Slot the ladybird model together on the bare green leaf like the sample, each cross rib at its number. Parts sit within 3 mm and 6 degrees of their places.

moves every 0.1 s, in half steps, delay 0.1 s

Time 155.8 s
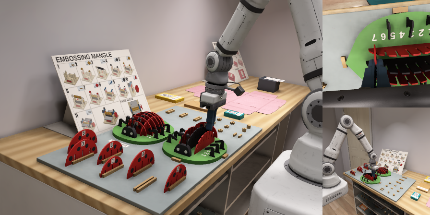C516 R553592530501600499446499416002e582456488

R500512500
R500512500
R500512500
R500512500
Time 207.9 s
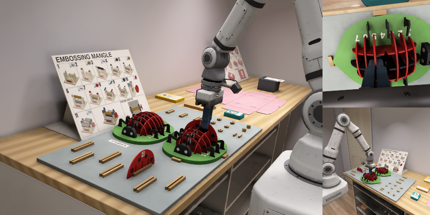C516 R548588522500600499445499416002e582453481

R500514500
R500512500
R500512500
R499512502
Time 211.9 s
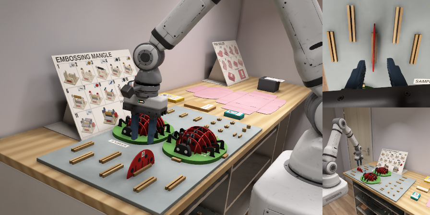C516 R497585471501600500411501546039e558457458

R493512495499510502500
hold
hold
hold
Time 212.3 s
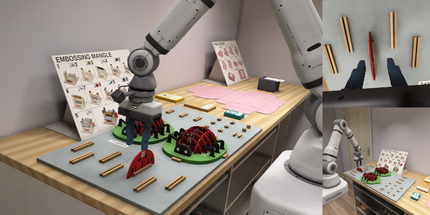C516 R495587469501600500416501554039e556459457

R508508496500500500480
R512518492
R514532492
R508538495
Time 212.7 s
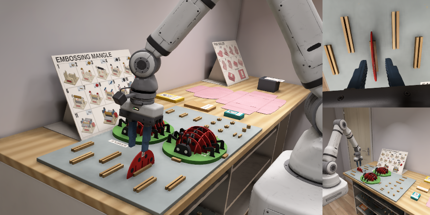C516 R496589468501600500416501554028e555459457

R505534498
R501522498500498500481
R503512499
R500506500
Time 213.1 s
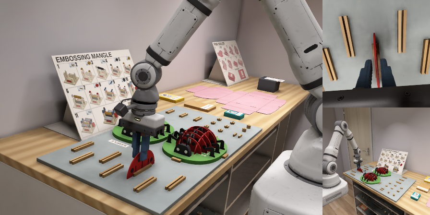C516 R497595467501600500415501553010e551462457

hold
hold
R502490501
R502474501498498499500
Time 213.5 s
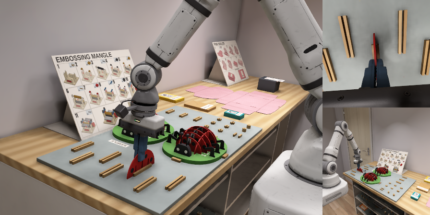C516 R497596468501600500415501553002e551462457

R505450504500484500500
R513432511500468500500
R526426527500454500500
R541430543500446500500
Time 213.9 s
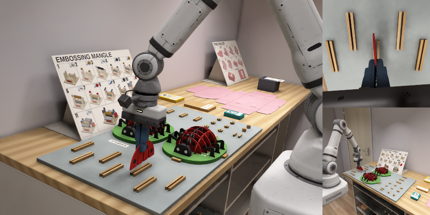C516 R498587468500600500410501544002e557458457

R557444558500442500500
R566460568500442500500
R571476573501440498500
R572486576503440499500
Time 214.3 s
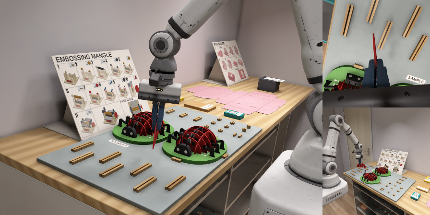C516 R509576479500600499400500506002e571451459

R574492577503440499500
R574496577502440501500
R574500577501438498500
R574502577501438498500
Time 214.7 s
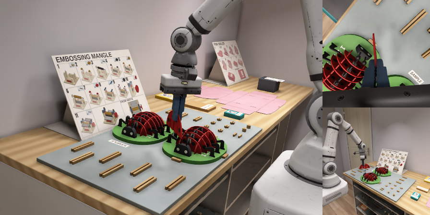C516 R523573495500600499406500465002e580449463

R572504576501440498500
R569506573503444499500
R558506562503452499500
R546506549503460499500
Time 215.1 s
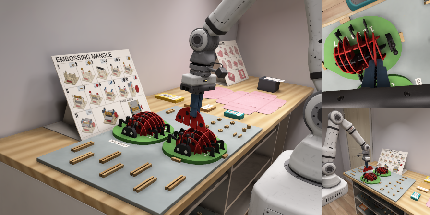C516 R538574510500600499429500430002e586448468

R532508533500472500500
R520510520500482500500
R509508510
R503504503501496498500
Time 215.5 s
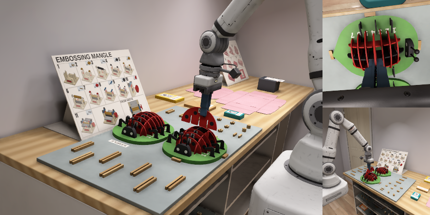C516 R545576517500600499445499416002e587449471

R500500500
R500498500500500500500
hold
R500504500499502502500
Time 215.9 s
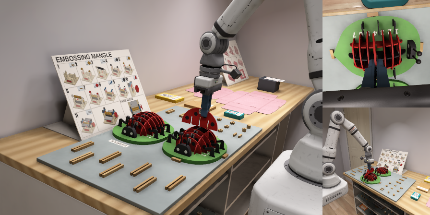C516 R545576518501600499447500415002e587449471

R500508500499504502500
R500510500
R501510498
R501510498
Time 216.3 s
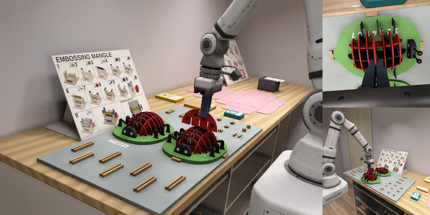C516 R545577518500600499445499416002e586449472

R500512500
R500512500
R500512500
R500512500
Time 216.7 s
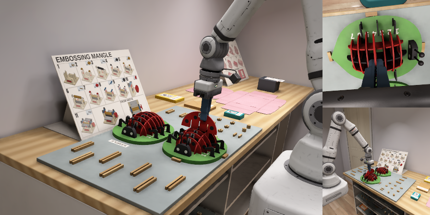C516 R545580518500600499445499416002e585450473

R500512500
R500512500
R502512501
R502512501
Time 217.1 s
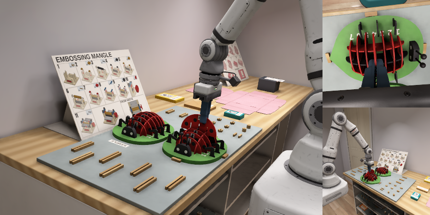C516 R545582518500600499445499416002e584450475

R500512500
R500512500
R500512500
R500512500
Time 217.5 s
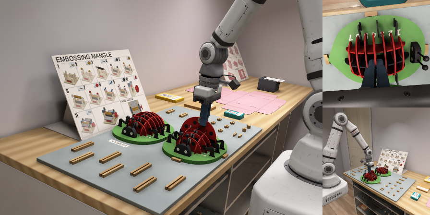C516 R546584518500600499445499416002e583451476

R500512500
R500512500
R502512501
R500512500
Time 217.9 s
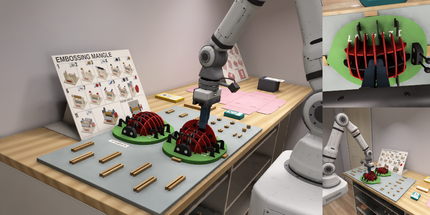C516 R546587518500600499445499416002e581452478

R500512500
R500512500
R502512501
R503512499
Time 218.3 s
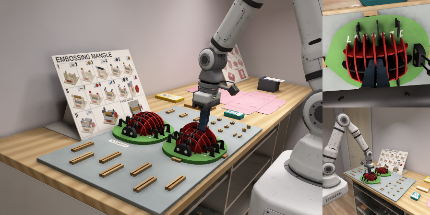C516 R546589518500600499445499416002e580453479

R501514498
R501514498498500499500
R503514499
R502512501
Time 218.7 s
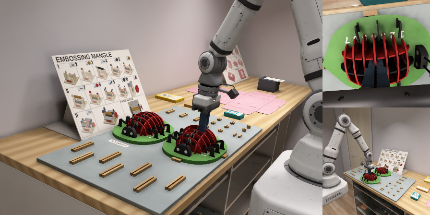C516 R546591518500600499445499416002e579454481

R500510500
R500508500500500500500
hold
hold
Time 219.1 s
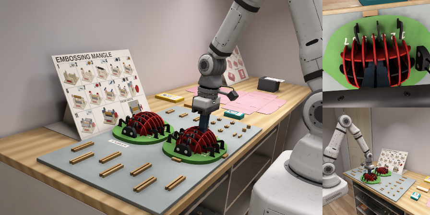C516 R546593518500600498445499416002e578455482

R500504500500500500511
R500502500
hold
R500498500
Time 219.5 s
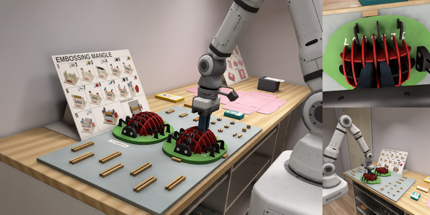C516 R546593518500600498445499416013e578455482

hold
hold
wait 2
R500488500
R500474500
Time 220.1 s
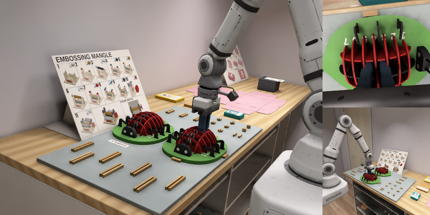C516 R546593518500600498445499416013e578455482

R501452498
R501432498
R505408498
R510394495500500500540
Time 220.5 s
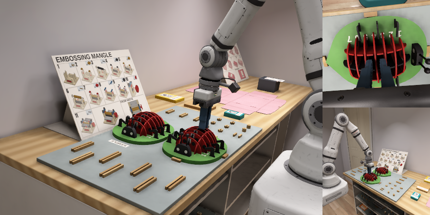C516 R546584517500600498445499416013e583451476

R519396488500500500540
R526410482500500500540
R529430481500500500540
R528448483500500500540
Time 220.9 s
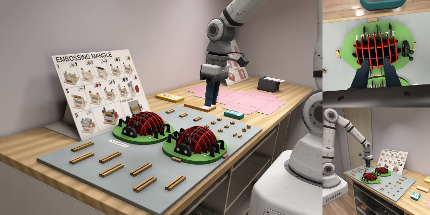C516 R549564515499600499445499416030e596445462

R523466485498500499540
R516478491498500499540
R508490495500500500540
R503498499500500500540
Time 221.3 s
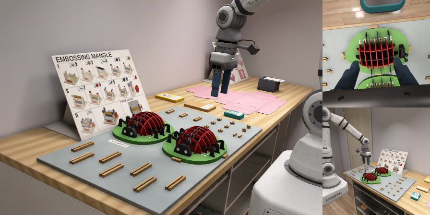C516 R554556512499600498445498416066e603444454

R500500500501500498535
hold
R500500500500500500500
hold
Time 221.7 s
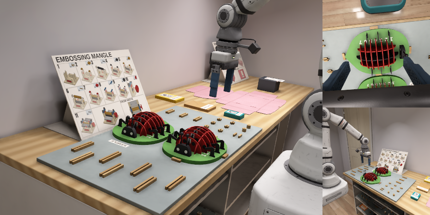C516 R554555512500600499445499416102e603443454

hold
hold
hold
hold
